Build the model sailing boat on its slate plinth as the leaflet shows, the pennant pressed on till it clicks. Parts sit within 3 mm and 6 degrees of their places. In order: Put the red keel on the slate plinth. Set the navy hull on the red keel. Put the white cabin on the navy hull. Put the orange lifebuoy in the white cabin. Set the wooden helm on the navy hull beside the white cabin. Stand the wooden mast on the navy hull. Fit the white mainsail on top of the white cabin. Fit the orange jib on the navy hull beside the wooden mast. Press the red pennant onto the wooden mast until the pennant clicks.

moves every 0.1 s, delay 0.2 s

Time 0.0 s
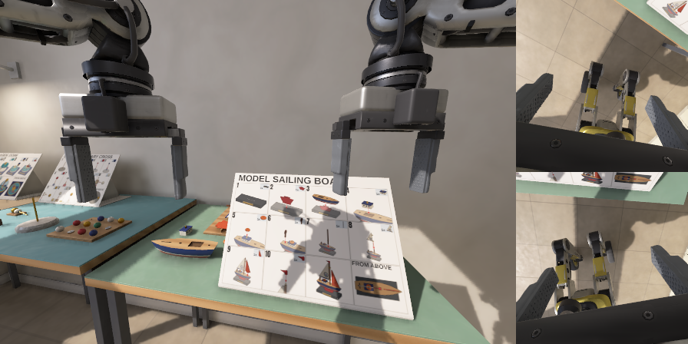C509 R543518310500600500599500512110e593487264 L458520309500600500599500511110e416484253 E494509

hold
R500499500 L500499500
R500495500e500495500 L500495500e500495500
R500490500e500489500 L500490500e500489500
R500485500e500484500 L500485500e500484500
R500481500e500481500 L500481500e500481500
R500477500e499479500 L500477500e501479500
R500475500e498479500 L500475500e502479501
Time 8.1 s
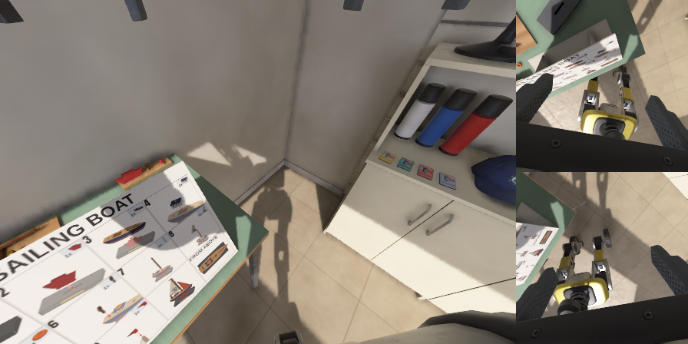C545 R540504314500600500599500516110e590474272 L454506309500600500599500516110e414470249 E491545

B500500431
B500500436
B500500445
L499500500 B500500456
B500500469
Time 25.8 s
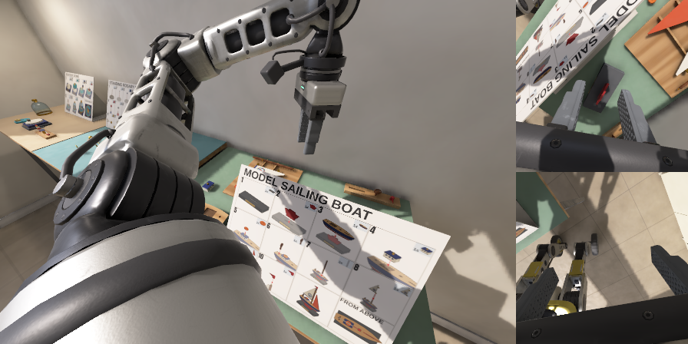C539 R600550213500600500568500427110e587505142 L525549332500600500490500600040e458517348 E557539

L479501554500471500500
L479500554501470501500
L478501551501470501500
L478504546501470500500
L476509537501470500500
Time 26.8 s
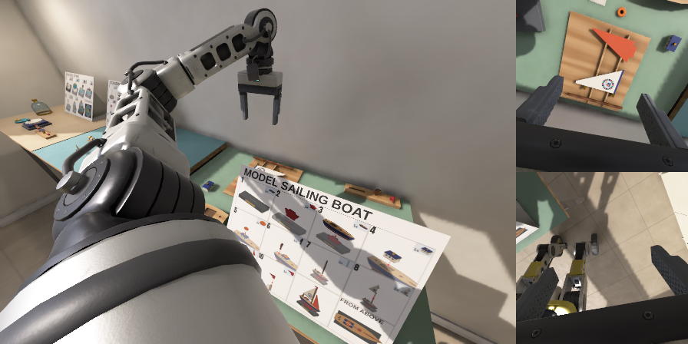C539 R600550213500600500568500427110e587505142 L500556378500600500407500536088e442529345 E557539

L467538481501471500500e466528476
L466540477500471500500e467531472
L468541476499470500500e465521467
L467541476499470500500e466509464
L466540476500470501500
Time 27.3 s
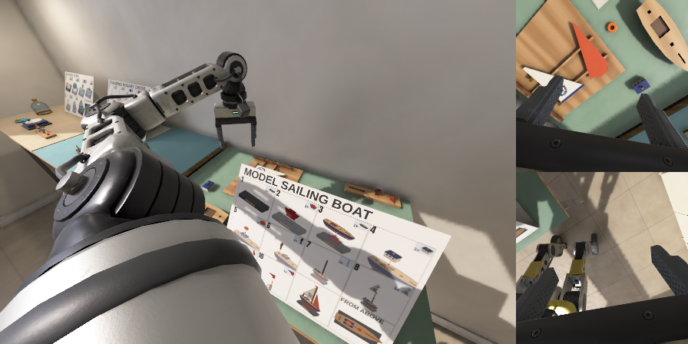C539 R600549213500600500568500427110e587505142 L483576370500600500402500480088e424542333 E557539

L466539476500471500500
L466540477500471500500e477514458
L467540477500471500500e481513458
L471536479500474500500e486510463
L476530482500478501500e490508469
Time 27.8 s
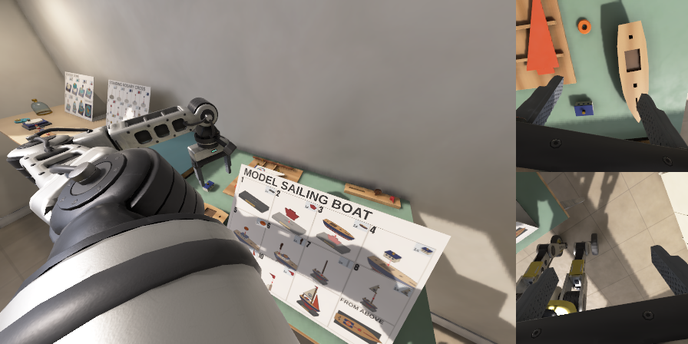C539 R600549213500600500568500427110e588505142 L464598357500600500428500430088e408549311 E557539

L483520488500485500500e495503480
L490512493500491500500e496496489
L495506497e498495497
hold
L500500500
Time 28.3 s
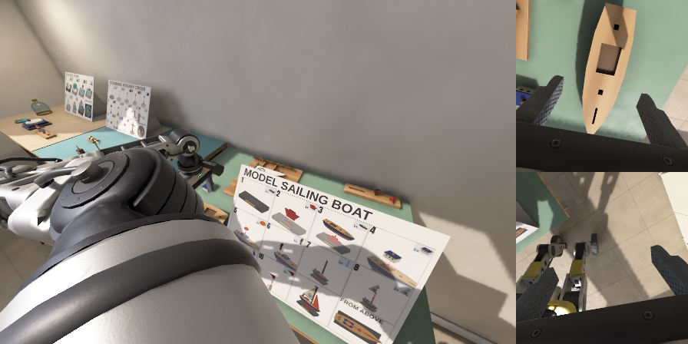C539 R600550213500600500568500427110e588505142 L453613349500600500458500409088e403551297 E557539

hold
hold
L500503500
L500507500e500493504
L500513500e500490506
L500518500e500492506
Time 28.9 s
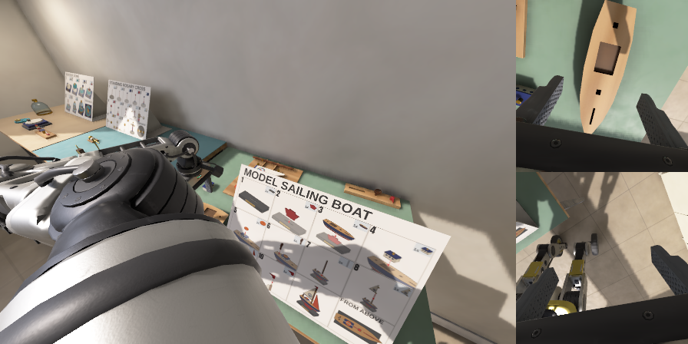C539 R600549213500600500568500427110e587505142 L452614348500600500458500409088e403551296 E557539

L500520500e501492508
L499520500e502491510
L500518500
L500514500
L500509500
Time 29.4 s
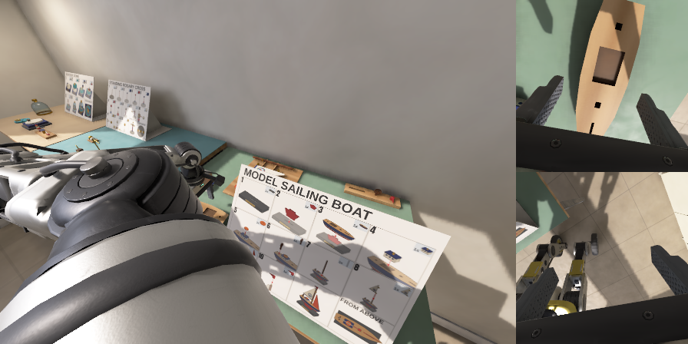C539 R600549213500600500568500427110e587505142 L452623348500600500458500409088e403546301 E557539

L500506500
hold
hold
L500500500500500500460
L500500500500500500460
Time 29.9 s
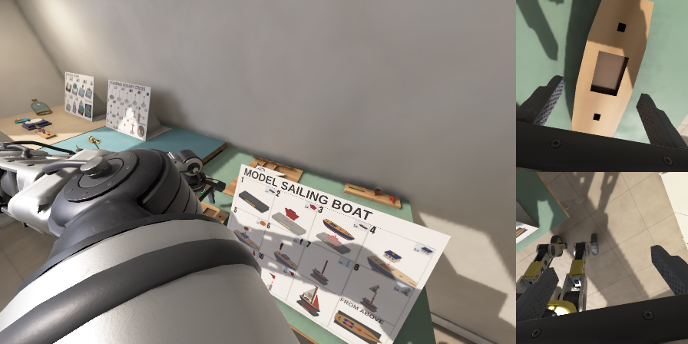C539 R600549213500600500568500427110e587505142 L452628348500600500458500409088e404546302 E557539

L500500500500500500460
L500500500500500500490
L500500500500500500490
L500500500500500500490
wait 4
L501494501500501500500
L504486503500503500500
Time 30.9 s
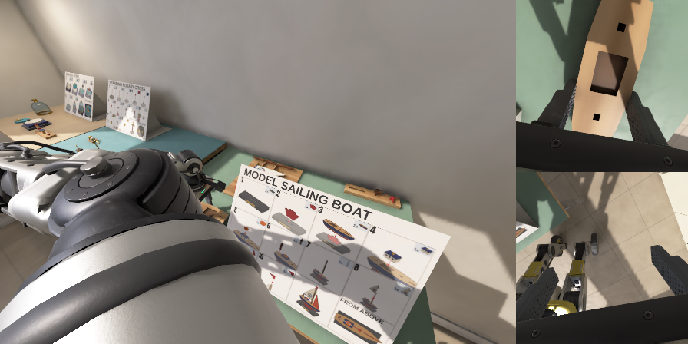C539 R600549213500600500568500427110e588505142 L452628348500600500458500409057e404546302 E557539

L515476510500511500500
L528467518499520500500e510497525
L534463524499525500500
L536462526500526500500
L536462525500527500500
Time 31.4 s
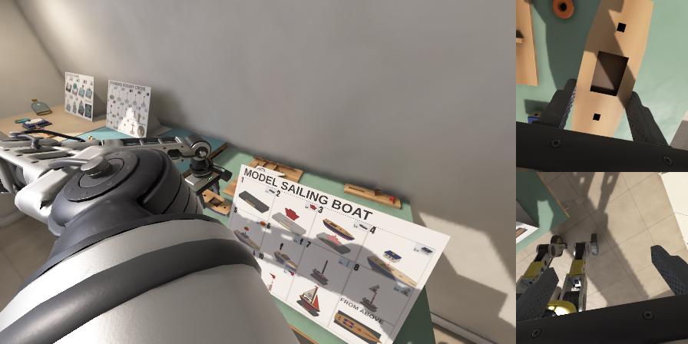C539 R600550213500600500568500427110e588505142 L461616354500600499439500421057e406544308 E557539

L536462525500527500500e525496535
L537462526500527500500
L537462526500527499500
L536463525500526499500
L536462525501526500500
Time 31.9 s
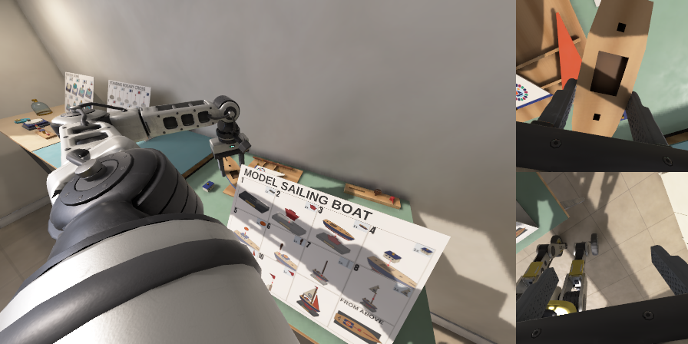C539 R600550213500600500568500427110e588505142 L481595368500600499408499462057e418541328 E557539

L536462525501527500500
L536464524500527500500
L536468519500527500500
L535474513501527499500
L535483504501527499500
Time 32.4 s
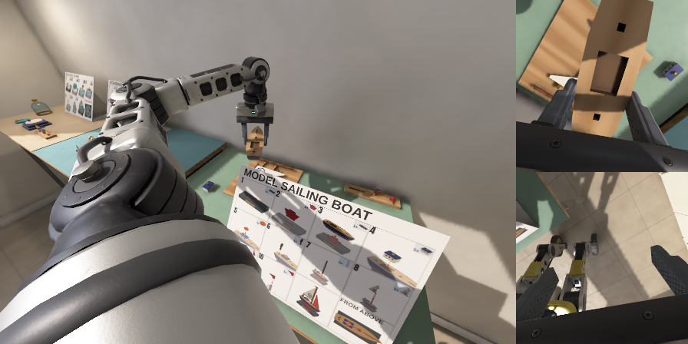C539 R600550213500600500568500427110e588505142 L501575382500600499401500512057e438533343 E557539

L535491496500527500500
L534501486500527500500e521492505
L533509478500526500500
L533516470500526499500
L533522464500527499500
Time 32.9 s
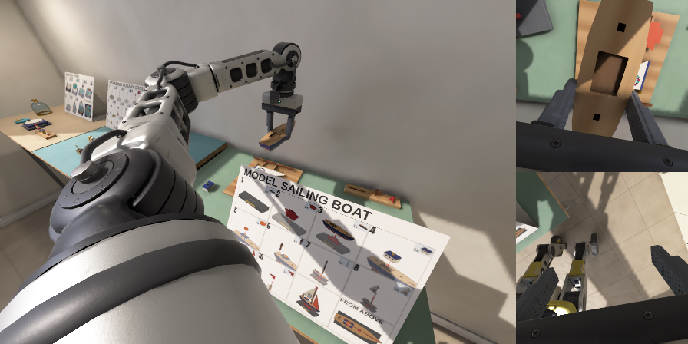C539 R600550213500600500568500427110e587505142 L520569380500600500420500560057e455527349 E557539

L533525461500527500500
L533526460500527500500
L533526460500526499500
L533525460500526499500e528502502
L533525460500527500500e534500500
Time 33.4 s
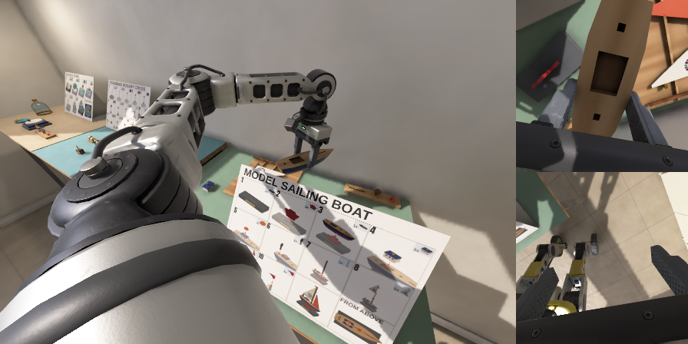C539 R600550213500600500568500427110e587505142 L538582360500600500460499592057e465528351 E557539

L532526460500526500500
L528523465499523500500
L524518471499520499500
L517512480500514499500
L510507488500508500500
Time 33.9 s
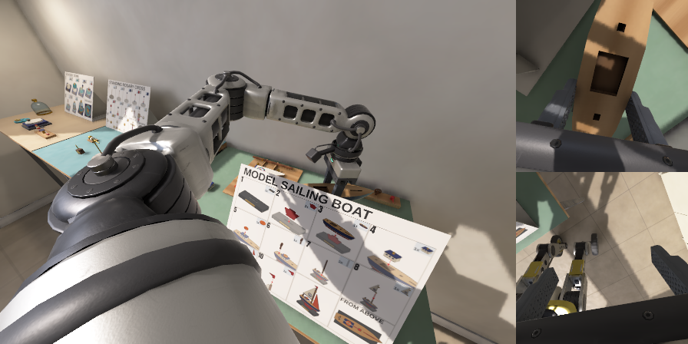C539 R600549213500600500568500427110e587505142 L555596339500600500507500600057e483530351 E557539

L504503494
L501501498
hold
hold
L500504501
L501509501
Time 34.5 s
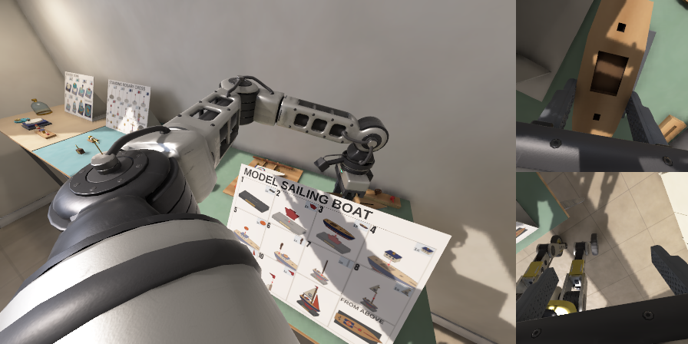C539 R600549213500600500568500427110e587505142 L559599334500600500518500598057e490532350 E557539

L502516502
L502520502500499499500
L501518501
L501512500
hold
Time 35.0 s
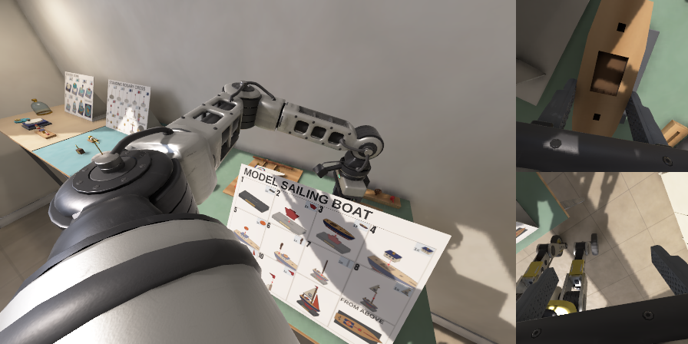C539 R600549213500600500568500427110e587505142 L560605335500600500517500599057e490535349 E557539

L500501500
hold
hold
L501500502
L503501506
L505502510500500501500
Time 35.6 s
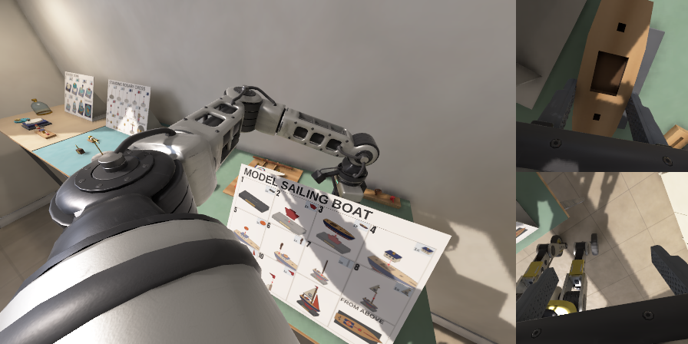C539 R600549213500600500568500427110e587505142 L560609335501600500517500599057e491536349 E557539

L506503512
L506503513
L506503513501501500500
L504503510
L502504506
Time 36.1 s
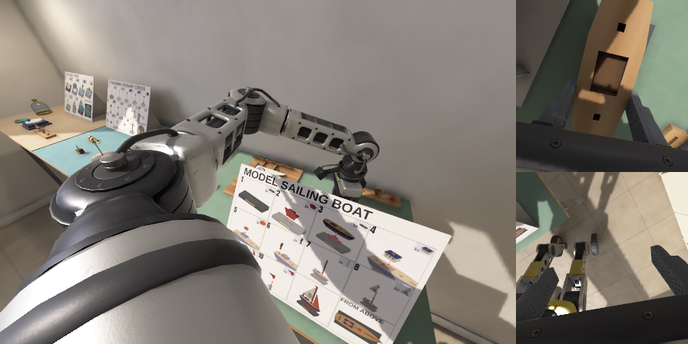C539 R600549213500600500568500427110e587505142 L562610340500600500517500599057e493537349 E557539

L501505503
L500505501
L500504500
L500503500
hold
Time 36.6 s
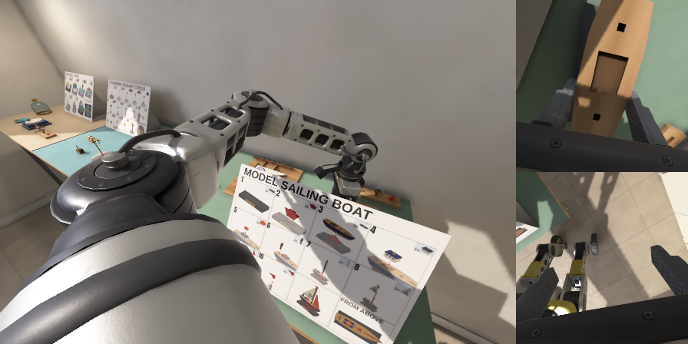C539 R600549213500600500568500427110e587505142 L564613343500600501517500598057e495538348 E557539

hold
L500500500
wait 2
L500501499
L500503499
L500504500
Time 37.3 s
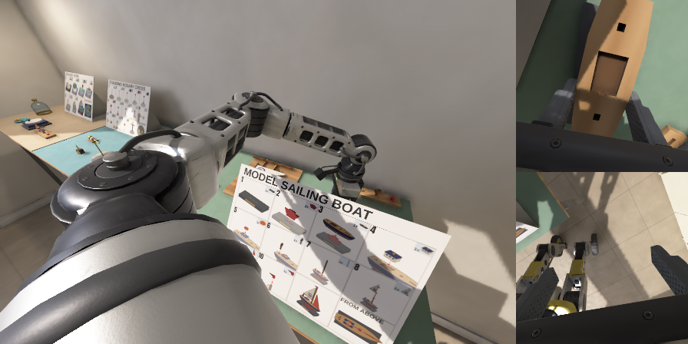C539 R600549213500600500568500427110e587505142 L564614343500600501517499598057e495539348 E557539

L500503501
L500501500
L500501500500500500513
hold
hold
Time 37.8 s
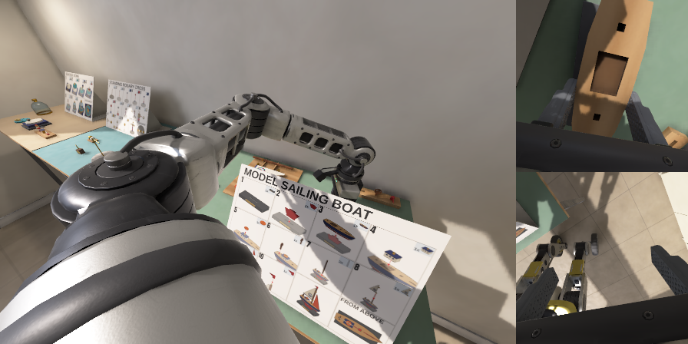C539 R600549213500600500568500427110e588505142 L564615343500600500517500598057e495540348 E557539

hold
L500499500
L500492500
L498484501500499500500
L486481505500496500500
L472482510500492500500
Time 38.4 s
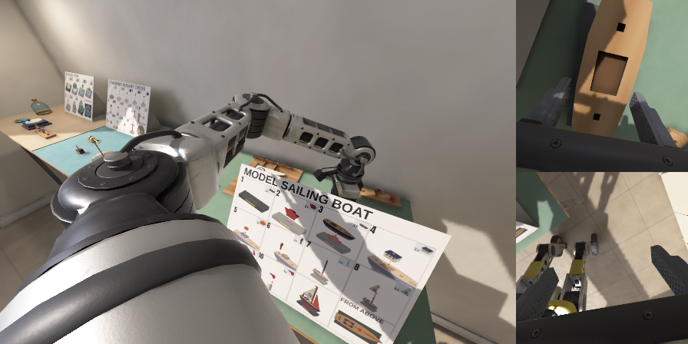C539 R600549213500600500568500427110e587505142 L564614343500600500518500598070e495539348 E557539

L458486516500487500500e458489509
L448491519500484501500
L444493520499484500500
L444493520500484500485
L444493520500483501500
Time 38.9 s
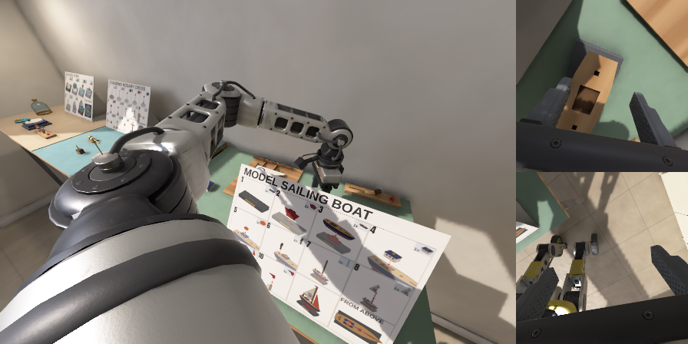C539 R600549213500600500568500427110e587505142 L546606350500600501499499600070e476534352 E557539

L444494520500483501500
L444497521500484500500
L445500521500484500500
L445504520500483501500
L445507520500483501500
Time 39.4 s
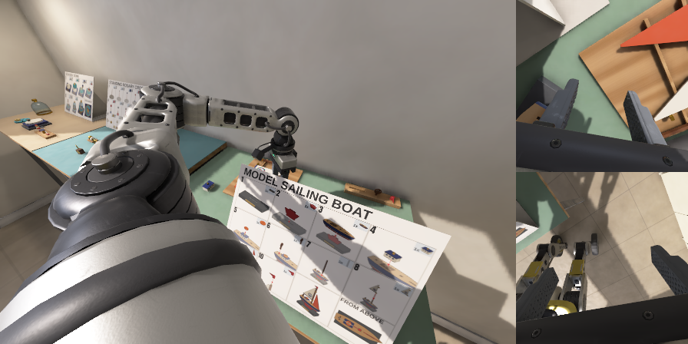C539 R600549213500600500568500427110e587505142 L515602361500600500468500595055e445535346 E557539

L446510520500484500500
L446513520500484500500
L446515519500483500500e476502479
L446517519500483500500e480503481
L446517520500484500500e484502484
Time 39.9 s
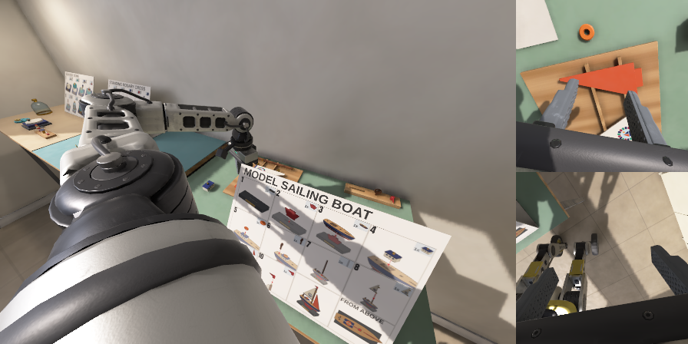C539 R600549213500600500568500427110e588505142 L485607372500600500440500580055e425535335 E557539

L447516519500484501500e488502487
L452515517501485501500
L460513515501488500500
L471509511500492500500
L483505507500495500500
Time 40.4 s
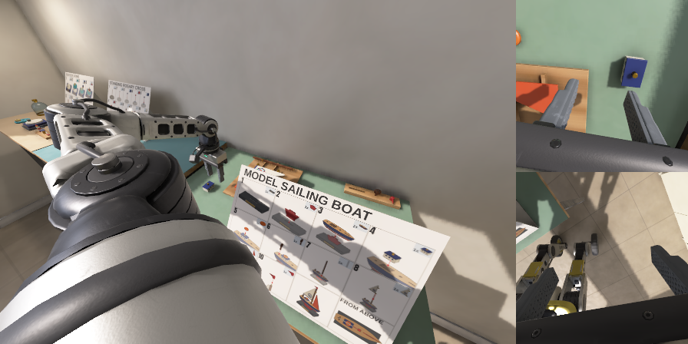C539 R600550213500600500568500427110e588505142 L456617382500600500418500557055e417537326 E557539

L493502503
L498500500500499501500
hold
hold
hold
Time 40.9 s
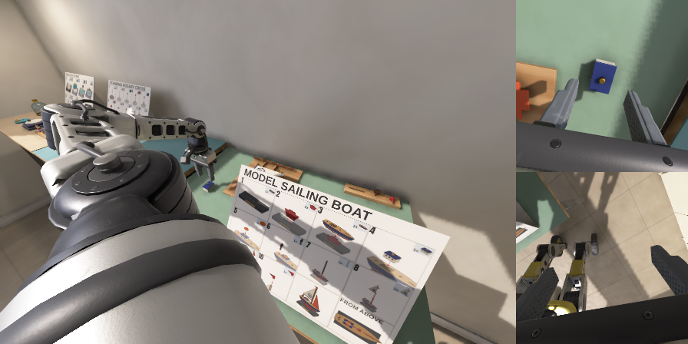C539 R600550213500600500568500427110e588505142 L447619385500600500413500550055e416537326 E557539

hold
L500504500
L500509500
L500516501500501500500
L500521500
L500521500501501500500
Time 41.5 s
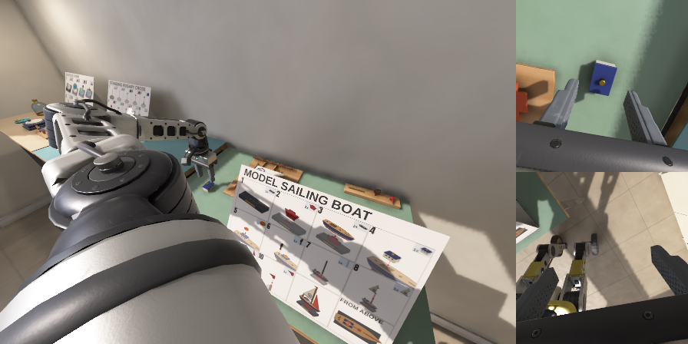C539 R600550213500600500568500427110e588505142 L447621385500600500413500550055e417537327 E557539

L499518500
L500513500500501500500
L500507500e503504503
L500503500
hold
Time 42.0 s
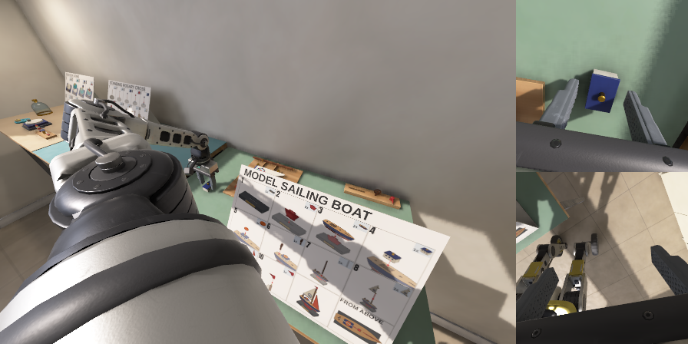C539 R600550213500600500568500427110e588505142 L447631385500600500414500551055e421537330 E557539

hold
L500500500500500500460
L500500500500500500460
L500500500500500500460
hold
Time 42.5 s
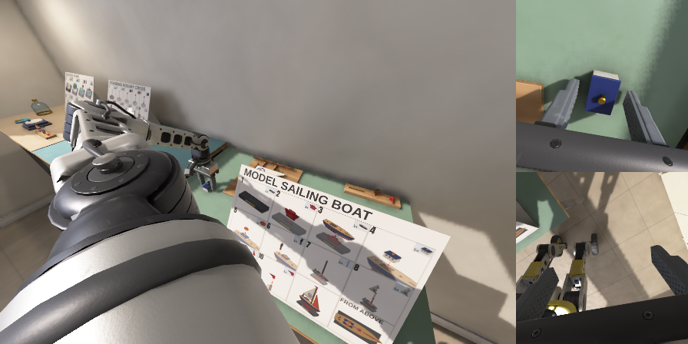C539 R600550213500600500568500427110e588505142 L447632385500600500414500552040e421538330 E557539

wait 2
L502494499500501500500
L506487498500502500500
L522481492500507500500
L538477485500513500500
L548475482500517500500
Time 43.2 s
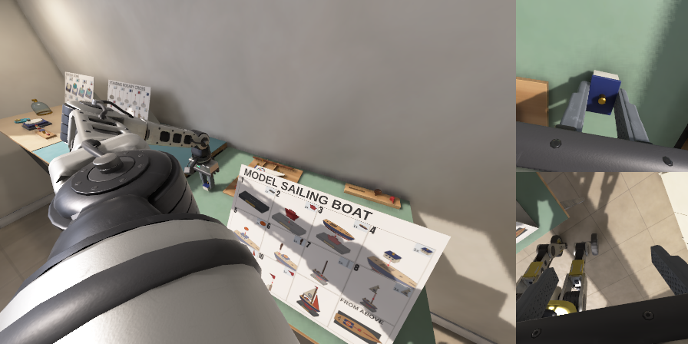C539 R600550213500600500568500427110e588505142 L448629385500600500415500553030e420538329 E557539

L550475481499518500500e505500505
L551475480499517500500e509501509
L551475480500517499500e513501512
L551477481500517500500
L552479481499517500500
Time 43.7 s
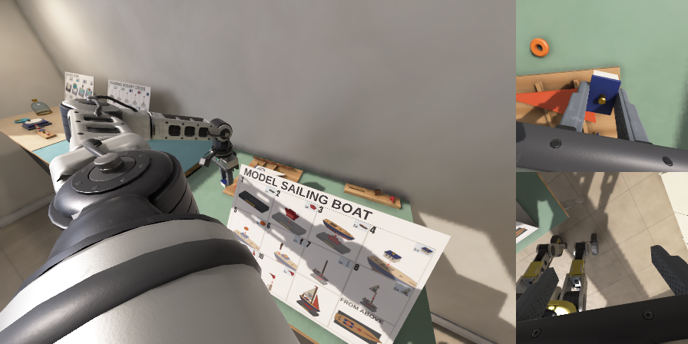C539 R600549213500600500568500427110e588505142 L473615375500600500434499576030e421537331 E557539

L553482480499518500500
L553485479500518500500
L554489479500517499500
L554493479499517499500
L555496479499517500500e547494519
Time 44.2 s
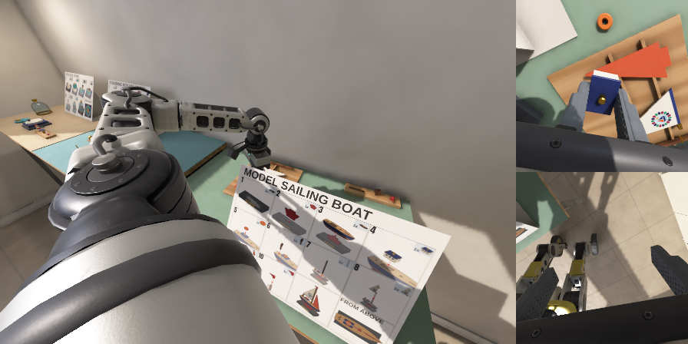C539 R600549213500600500568500427110e588505142 L502604364499600501463499593030e435535341 E557539

Re499498499 L556498479500518500500e552493516
L556500479500518499500e553495512
L555500479500517499500e553498507
L553501480500516500500e552499503
L547504482500515500500e548500499
